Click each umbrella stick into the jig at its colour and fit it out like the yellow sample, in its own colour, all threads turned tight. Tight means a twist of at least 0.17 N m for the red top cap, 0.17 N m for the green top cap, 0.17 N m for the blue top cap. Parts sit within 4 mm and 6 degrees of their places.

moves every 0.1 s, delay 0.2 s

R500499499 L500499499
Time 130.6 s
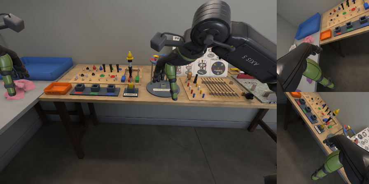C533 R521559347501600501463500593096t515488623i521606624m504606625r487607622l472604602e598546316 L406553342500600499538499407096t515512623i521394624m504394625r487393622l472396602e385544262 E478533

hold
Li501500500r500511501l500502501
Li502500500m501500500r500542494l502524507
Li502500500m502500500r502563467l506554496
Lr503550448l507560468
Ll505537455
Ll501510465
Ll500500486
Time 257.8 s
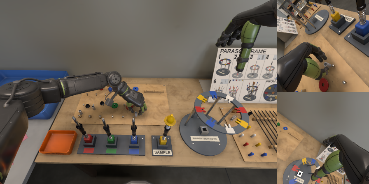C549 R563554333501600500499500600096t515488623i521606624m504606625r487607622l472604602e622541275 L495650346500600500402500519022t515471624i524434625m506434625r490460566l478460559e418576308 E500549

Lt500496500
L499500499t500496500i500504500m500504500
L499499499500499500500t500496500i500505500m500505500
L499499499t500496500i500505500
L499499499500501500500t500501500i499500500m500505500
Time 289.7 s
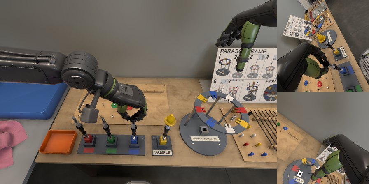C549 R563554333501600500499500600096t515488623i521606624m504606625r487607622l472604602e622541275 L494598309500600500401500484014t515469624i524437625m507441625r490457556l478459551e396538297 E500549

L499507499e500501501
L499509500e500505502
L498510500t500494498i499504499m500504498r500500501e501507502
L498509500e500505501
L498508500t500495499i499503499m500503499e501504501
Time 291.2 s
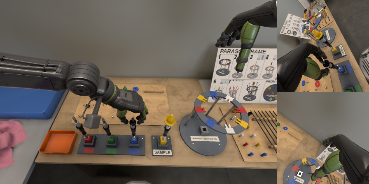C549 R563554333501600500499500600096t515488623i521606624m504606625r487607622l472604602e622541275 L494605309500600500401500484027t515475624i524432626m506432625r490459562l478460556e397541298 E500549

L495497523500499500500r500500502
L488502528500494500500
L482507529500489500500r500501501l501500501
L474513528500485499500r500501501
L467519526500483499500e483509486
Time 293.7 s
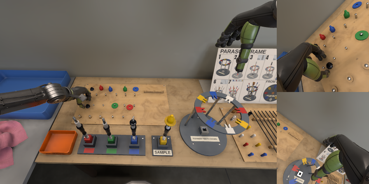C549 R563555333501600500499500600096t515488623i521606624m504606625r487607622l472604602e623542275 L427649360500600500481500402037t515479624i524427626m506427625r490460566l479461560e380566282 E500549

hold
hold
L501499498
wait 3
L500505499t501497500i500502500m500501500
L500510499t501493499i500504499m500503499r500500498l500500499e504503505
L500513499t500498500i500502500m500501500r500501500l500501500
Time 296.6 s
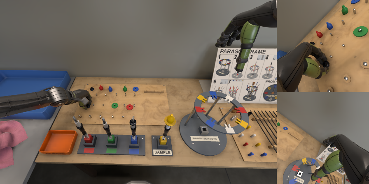C549 R563554333501600500499500600096t515488623i521606624m504606625r487607622l472604602e622542276 L427655360500600500481500402015t514470625i524439626m506442625r490460563l479461557e382568284 E500549

L505469495500506501500
L513459490500511500500t502491498i499506498m500503498r500499497l500499498
L521459483500516500500l500499498
L526459479500519500500m500504498e494477494
L527461478500519500500t502489497r499499499l500499499
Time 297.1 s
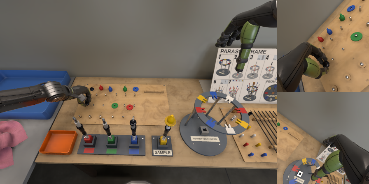C549 R563554333501600500499500600096t515488623i521606624m504606625r487607622l472604602e623542275 L430644357499600500472500404015t514470625i524439626m506442625r490460559l479460553e380563281 E500549

L526462477500518500500t502488497i499507498l500499499
L526461476499518500500t502487496m500505498r500499499
L525460475499519499500r500499499
L525460474500519499500i499508497r500498499
L524461473500518500500t502488497
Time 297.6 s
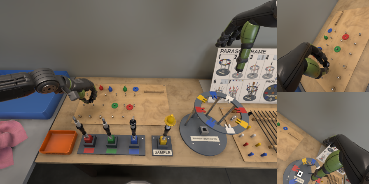C549 R563554333501600500499500600096t515488623i521606624m504606625r487607622l472604602e623542276 L444623346499600500442500419015t514470625i524439626m506442625r490458557l478458551e377553277 E500549

L524463473499518500500e502484500
Re500497498 L523464473499519500500e501487501
L522467472499519500500e502490502
L521472471499518500500e503490503
L521478471499518500500
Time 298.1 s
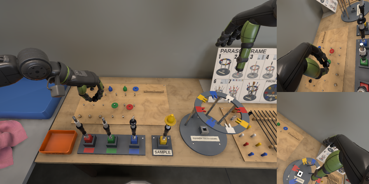C549 R563554333501600500499500600096t515488623i521606624m504606625r487607622l472604602e622541275 L457603332500600500417500444014t514470625i525439625m507442625r490457556l478458551e376545276 E500549

L520485470500518500500
L519493471500518499500
L516501475499514499500
L513505481499510500500
L507505489500505500500
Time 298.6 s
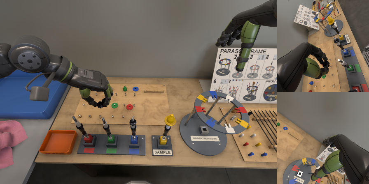C549 R563554333501600500499500600096t515488623i521606624m504606625r487607622l472604602e622541275 L468593317500600500403500475014t514470625i525439625m507442625r490457556l478458551e378542278 E500549

hold
hold
L500499499
L500499499
hold
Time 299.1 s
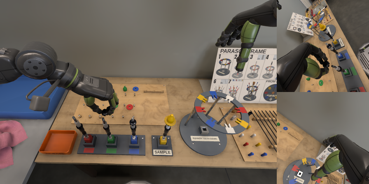C549 R563554333501600500499500600096t515488623i521606624m504606625r487607622l472604602e623541275 L472594312500600500401500484014t514470625i525439625m507442625r490457556l478458551e379543280 E500549

L498499497t503487497m499504499
L497500495
L497500494
L497500494t503489497m500502499
L497500494t502491498i498507498
L497500494
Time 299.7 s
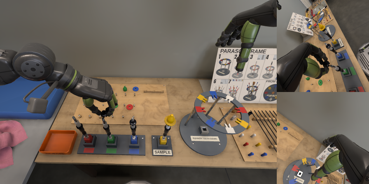C549 R563554333501600500499500600096t515488623i521606624m504606625r487607622l472604602e623541275 L471595311500600500401500483014t515470625i525439625m506443625r490457556l478458551e379543279 E500549

L498501496
L499503498
L500505499
L500505499
L500505498500501500500
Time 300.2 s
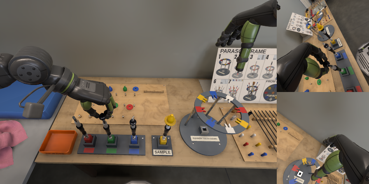C549 R563554333501600500499500600096t515488623i521606624m504606625r487607622l472604602e623541275 L470596309500600500401500483014t515470625i524439625m506442625r490457556l478458551e377544277 E500549

L500503498
L500501499
hold
hold
hold
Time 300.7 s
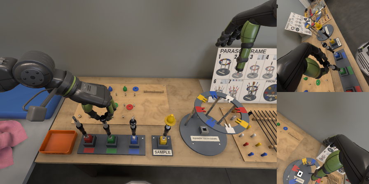C549 R563554333501600500499500600096t515488623i521606624m504606625r487607622l472604602e623541275 L470598309500600499401500484014t515470625i524439625m506442625r490457556l478458551e378545278 E500549

L500503500e499498500
L499507500e501499501
L499509500m500501500
L500509500
L500509500
L500509500t501493498i499505498
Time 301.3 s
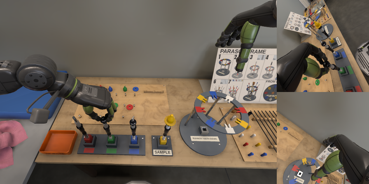C549 R563554333501600500499500600096t515488623i521606624m504606625r487607622l472604602e623541275 L470601309500600499401500484015t515470625i524439625m506442625r490457556l478458551e378545278 E500549

L500505499500499500500t500498500i500502500m500501500
L500501499500498500500t500501500i500499500m500499500
Lt500503500i500497500m500496500
L499499499500501500500t500505500i500495500m500494500
Lt500505500i500494500m500491500r500502504l501502502
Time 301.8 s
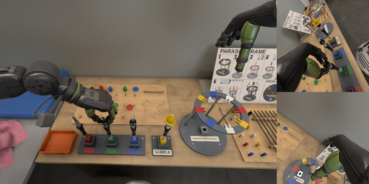C549 R563554333501600500499500600096t515488623i521606624m504606625r487607622l472604602e623541275 L470605309500600499401500483016t515471625i524438626m506442626r490457556l478458551e378547279 E500549

Lt500501500i500496500r500501503l500501503
Lr500502506l500502505
Lm500499500
L500499501t500504500i499496500m500495500r500500504
L498498513i499495500m500495500r500500502l501500502
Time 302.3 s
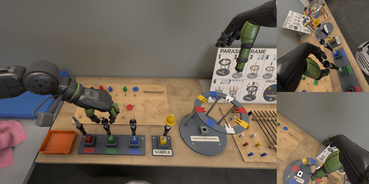C549 R563554333501600500499500600096t515488623i521606624m504606625r487607622l472604602e623541275 L470605309500600499401500484028t515475625i524432626m506432625r490458560l478460554e378547278 E500549

L495498526500499500500r500500502
L489503534500494500500i500498500r500500502l501500502
L484510538501489500500r500500502e501501502
L479517541501485500500r500501501l500500501
L476520541501483500500r500501501l500500501
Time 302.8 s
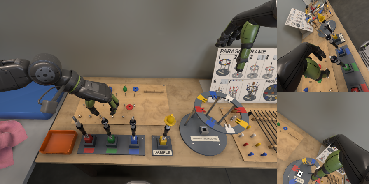C549 R563554333501600500499500600096t515488623i521606624m504606625r487607622l472604602e623541275 L468605319500600499402500480037t515479625i523427626m506427626r490459564l479461558e379547281 E500549

L474523542501482500500
L473523543501482500500
L474522542500482500500
L475521543500481500500e508505511
L476521544500482499500e511506515
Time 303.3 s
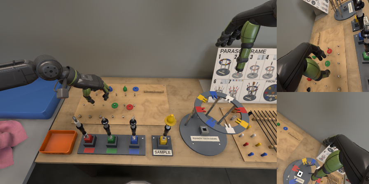C549 R563554333501600500499500600096t515488623i521606624m504606625r487607622l472604602e623541275 L455616342500600500412500452037t515479625i523427626m506427626r490460566l479461559e380551282 E500549

L476520545499484499500
L477521544499486499500
L477523543500488500500
L477524541501490500500
L477525540501492500500
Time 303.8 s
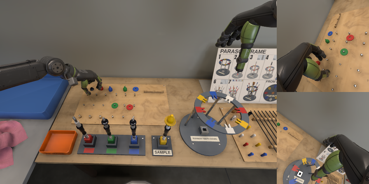C549 R563554333501600500499500600096t515488623i521606624m504606625r487607622l472604602e623541275 L441629366502600497432499427037t515479625i523427626m506427626r490460566l479461560e386557290 E500549

L477527539502492501500
L479528536502492502500
L484524526501494502500
L490518516501495501500
L496508507
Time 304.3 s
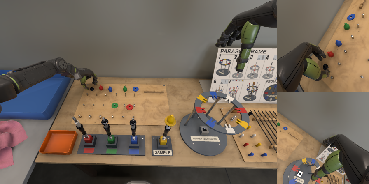C549 R563554333501600500499500600096t515488623i521606624m504606625r487607622l472604602e623541275 L428643387501600498445499417037t515479625i523427626m506427626r490460566l479461560e400570300 E500549

hold
hold
hold
L500505499t500496500i500505500m500504500
L501511499501500500500t500494498i500503499m500503499r500500499
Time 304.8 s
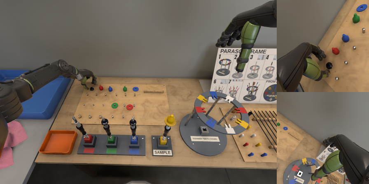C549 R563554332501600500499500600096t515488623i521606624m504606625r487607622l472604602e623541275 L425648392500600499448499414037t515479625i523427626m506427626r490460566l479461560e406575303 E500549

L501514498t500497500i500504500m500503500r499500500
L500512499t500495499m500502499r500500499
L499507499t500498500i500503500m500504500r500500501
L501502499t500496500i500505500m500505500
L501501498500499500500i500505500
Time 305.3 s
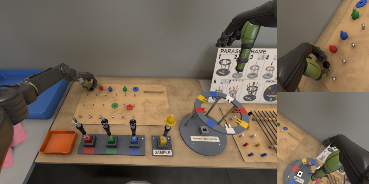C549 R563554333501600500499500600096t515488623i521606624m504606625r487607622l472604602e623541275 L425654392500600500448500414028t515474624i524431625m506431625r490460566l479461560e408579303 E500549

L500501498500498500500t500496500i500505500m500504500
L500501499500500500500t501495500i500505500m500505500
Lt501495500i500505500
Lt500499500i500501500m500505500
L500502498m500505500
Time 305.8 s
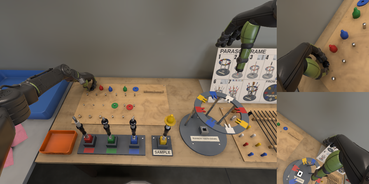C549 R563554333501600500499500600096t515488623i521606624m504606625r487607622l472604602e623541275 L425654393500600500449500414019t515472625i524438626m506438625r490460567l479461560e409579303 E500549

Lt501494499i500504499m500501500r500500499
Lt501488497i499506498m500501498r500500498l500500498
L500500497t502484496i499507498m500503497r500500497e499497501
L501493496500502500500m500504498r500500497l501500497
L502483494500503499500m500505498r500500497
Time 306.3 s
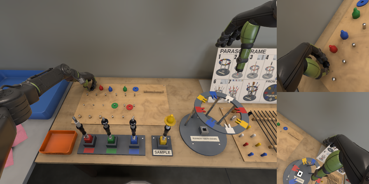C549 R563554333501600500499500600096t515488623i521606624m504606625r487607622l472604602e623541275 L425654393500600500449500414017t515472625i524440626m506440625r490460566l479461559e409579303 E500549

L504471484500506499500t502487497i499507498r500500497l501499498
L506464472499509498500r500500497l501499498
L508461465499511498500i498508498r500500497l500500498
L510462462499512498500r500500497l500500498e469474479
L511464459499514499500
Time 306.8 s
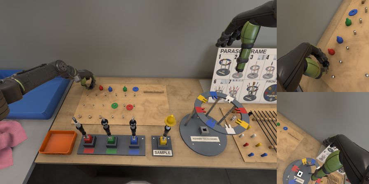C549 R563554332501600500499500600096t515488623i521606624m504606625r487607622l472604602e623541274 L427644386501600499442500419015t514470625i525439626m506440625r490460561l479460555e398570298 E500549

L511466457499516499500r500499498l500499498
L511468456499517500500
L511470455499518500500
L511471454500517501500i498509497r500499499l500499499e483487478
L511471453501516501500e484487477
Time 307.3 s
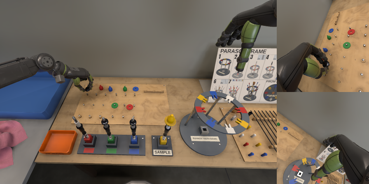C549 R563554333501600500499500600096t515488623i521606624m504606625r487607622l472604602e623541275 L433626364502600498423500437015t514470625i524439626m506440625r490459558l478459552e383559286 E500549

L511469454501514501500e485489475
L510468455501511500500r499499499e487491476
L510467455501508500500e488490475
L510468456500506500500
L511469455499505500500
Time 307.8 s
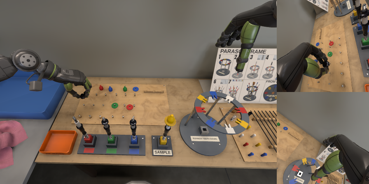C549 R563554333501600500499500600096t515488623i521606624m504606625r487607622l472604602e623541275 L439610341500600500409500459015t514470625i524439626m506440625r490458557l478458551e374553272 E500549

L512472455499503500500
L511480458500502500500
L509488465
L505495480
hold
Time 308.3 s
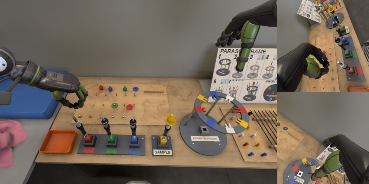C549 R563554333501600500499500600096t515488623i521606624m504606625r487607622l472604602e623541275 L445596318500600501406500466015t514470625i524439626m506440625r490458556l478458551e369551259 E500549

L500499499
hold
Lt503487497m500504499r500499499
L499499497
L498499495
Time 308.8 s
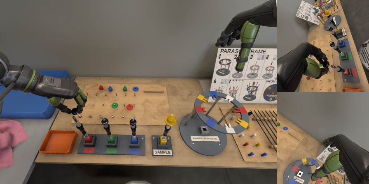C549 R563554333501600500499500600096t515488623i521606624m504606625r487607622l472604602e623541275 L447595313500600500406500467015t514470625i524439626m506440625r490458556l478458551e368551257 E500549

L498499494499500500500
L498500494
L498500494
L498500494
L499502496
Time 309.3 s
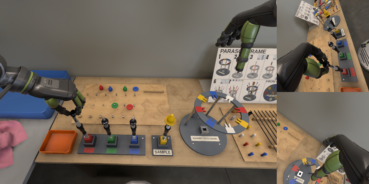C549 R563554333501600500499500600096t515488623i521606624m504606625r487607622l472604602e623541275 L446595311500600499406500467015t515470625i524439626m506440625r490457556l478458551e368551255 E500549

L499504498
L500505499
L500505499
L501505499
hold
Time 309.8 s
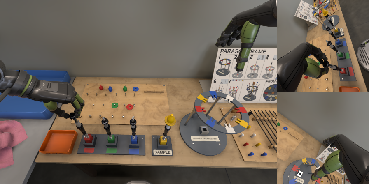C549 R563554333501600500499500600096t515488623i521606624m504606625r487607622l472604602e623541275 L445597310500600499406500467015t515470625i524439626m506440625r490457556l478458551e367552253 E500549

hold
hold
L500503499
L499507499
L499509498
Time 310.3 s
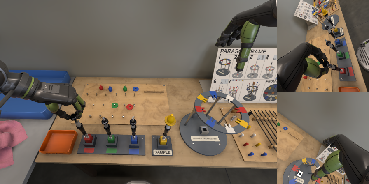C549 R563554333501600500499500600096t515488623i521606624m504606625r487607622l472604602e623541275 L445598310500600499406500467015t515470625i524439626m506440625r490457556l478458551e367552253 E500549

L500509499
L500509499
L500508499t501490498i499507498m500503499
L500505499t500497499i500502499m500501499
L500501499500499500500t500501500i500499500m500499500
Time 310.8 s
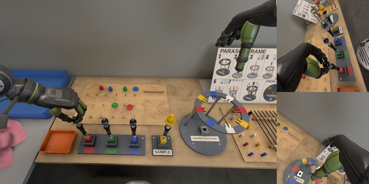C549 R563554333501600500499500600096t515488623i521606624m504606625r487607622l472604602e623541275 L445604310500600499406500467015t515470625i524439626m506440625r490457556l478458551e367553253 E500549

Lt500503500i499497500m500497500
L500499499500501500500t500505500i499495500m500495500
Lt500506499i499492499m500492500r500502504l501502503
L500499499t500502499i500495499m500494500r500501503l500501503
Lt500499499i500498499m500497500r500502506l500502505
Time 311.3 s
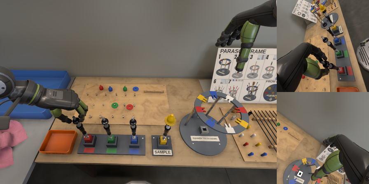C549 R563554333501600500499500600096t515488623i521606624m504606625r487607622l472604602e623541275 L445605310500600499406500467024t515475625i524435626m506436625r490457556l478458551e367554253 E500549

Lt500498500i500501500
L500499500l500500503
L497498508r500500502l501500502
L494497517r500500502
L493497520r500500502l501500501
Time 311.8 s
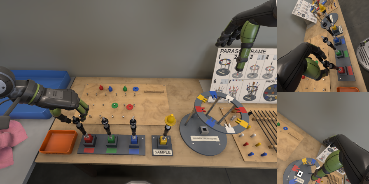C549 R563554333501600500499500600096t515488623i521606624m504606625r487607622l472604602e623541275 L445605310500600499406500467028t515475624i523432625m506432625r490460562l478460557e367554253 E500549

L494497518r500500502l500500501
L496498511r500500502l500500501
hold
hold
hold
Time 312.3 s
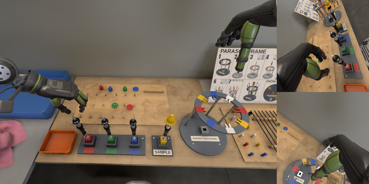C549 R563554333501600500499500600096t515488623i521606624m504606625r487607622l472604602e623541275 L442604319500600499406500467028t515475624i523432625m506432625r490460566l478461559e368553258 E500549

hold
Lt500504501i500495502m500504498
Lt500515502i498482503m499516486
Lt500528500i496471500m499523469
Lt500531498i494470497m500518459
Lt501523497i494481496m501508467
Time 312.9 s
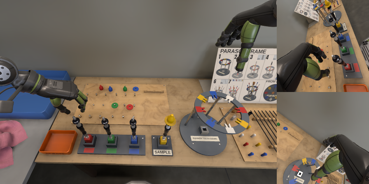C549 R563554333501600500499500600096t515488623i521606624m504606625r487607622l472604602e623541275 L441604319500600499406500467033t515480626i523424628m506439621r490460566l478460559e368553258 E500549

Lm501502484
Lt500504499m500501494
Lm500500497
L500499502500499500500t499495501i499505501
L501500514500495500500t500488501i499511501e504494510
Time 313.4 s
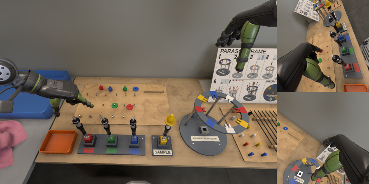C549 R563554333501600500499500600096t515488623i521606624m504606625r487607622l472604602e623541275 L442604319500600499406500467071t515512623i516395624m506457576r490460566l478460559e368553258 E500549

L503502527499490500500t500487501i500513501e506493519
L508505539499485500500t500489498i500513494
L513509545499482500500t500490492i500513487
L517510547500481500500t501487484i501512483
L520512546500481499500t501490485i500503492
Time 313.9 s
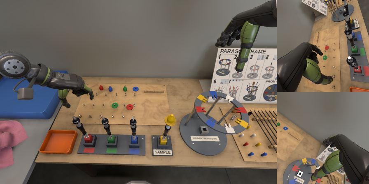C549 R563554333501600500499500600096t515488623i521606624m504606625r487607622l472604602e623541275 L444606332501600497413499452046t515496623i515413622m506457575r490460566l478460559e371551266 E500549

L523513544501482499500t500496491i501502495
L525515543501482500500t499499499i500501500
L527517541501481501500t499497500i500505498m500500498r500500498l501500499e531500538
L528519539501481501500t500498500i500501500m500500499r500499500l501500500e534500536
L530520538502481500500t500496498i500502499m500500498r500500499l500500499
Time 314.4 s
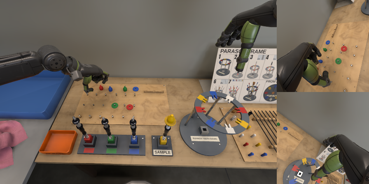C549 R563554333501600500499500600096t515488623i521606624m504606625r487607622l472604602e623541275 L455614357502600497434499425030t516485608i516422609m506457574r490460566l478460559e383552286 E500549

L531523535501481501500t501501498i500498499m500500501r500500501l500500501
L532523532501481501500t500502499
L532526530501481501500t500502500
L532528527502481501500
L531529525502481501500
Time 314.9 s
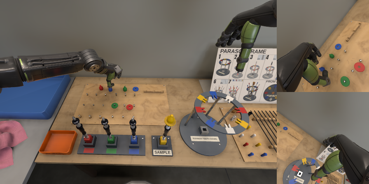C549 R563554333501600500499500600096t515488623i521606624m504606625r487607622l472604602e623541275 L471626376501600498464498407029t516484607i516422607m506457574r490460566l479461559e404555304 E500549

L531530522501481501500e554521514
L530531520501481501500e560523511
L527532517501481501500e561526505
L524532514501482500500
L516527509501486500500
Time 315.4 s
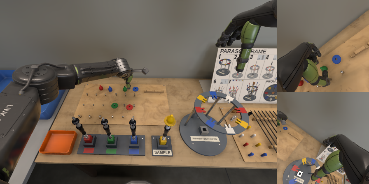C549 R563554332501600500499500600096t515488623i521606624m504606625r487607622l472604602e622541275 L487643389500600499497499400029t516484607i516422607m506457574r490460566l479460560e432567314 E500549

L508520503501491500500
L501511500501495500500
hold
hold
hold
